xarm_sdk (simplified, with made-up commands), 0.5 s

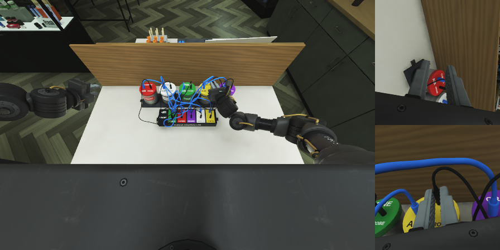R 657 -148 169, 96 21 -19, 21 -98 -1, 10. L 516 420 269, 81 -1 -59, 54 -41 74, 25. Base. Head 0 63. Camera 113 0 704, 46 0 -89, 0 -100 0
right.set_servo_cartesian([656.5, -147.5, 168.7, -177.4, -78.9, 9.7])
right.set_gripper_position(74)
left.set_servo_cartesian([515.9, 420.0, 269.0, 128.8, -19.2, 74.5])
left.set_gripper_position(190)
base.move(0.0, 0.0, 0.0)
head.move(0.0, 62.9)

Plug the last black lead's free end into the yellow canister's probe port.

right.set_servo_cartesian([657.0, -145.0, 157.4, -177.0, -78.4, 9.3])
right.set_gripper_position(1)
left.set_servo_cartesian([515.8, 420.3, 269.0, 128.8, -19.2, 74.5])
